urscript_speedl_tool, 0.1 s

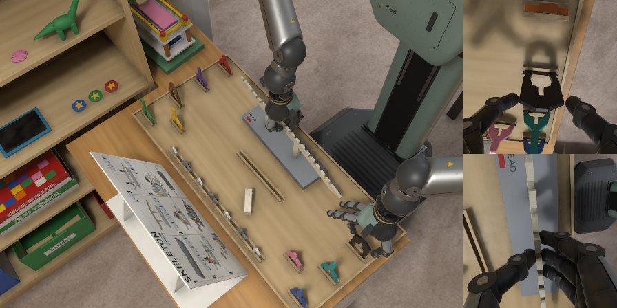R 87 1144 699, 8 100 5, 82 -10 57, 1, tips 0 -12 144, 23 7 146, 0 7 146, -23 7 146. L 270 1157 364, -14 99 -9, 61 2 -79, 55, tips 0 40 145, 23 -100 131, 0 -33 146, -23 -100 131. Base. Camera 1258, -5 88 47, 100 5 0

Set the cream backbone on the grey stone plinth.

speedl(in_tool([0.000, 0.000, 0.000, 0.00, 0.00, 0.00]), a=5) # right
rq_move(255) # right
set_thumb([0.000, 0.000, 0.000]) # right
set_index([0.000, 0.000, 0.000]) # right
set_middle([0.000, 0.000, 0.000]) # right
set_ring([0.000, 0.000, 0.000]) # right
speedl(in_tool([0.004, 0.006, 0.014, 0.00, 0.00, 0.00]), a=5) # left
rq_move(128) # left
set_thumb([0.000, 0.000, 0.000]) # left
set_index([0.000, 0.000, 0.000]) # left
set_middle([0.000, 0.000, 0.000]) # left
set_ring([0.000, 0.000, 0.000]) # left
set_base([0.000, 0.000, 0.00])
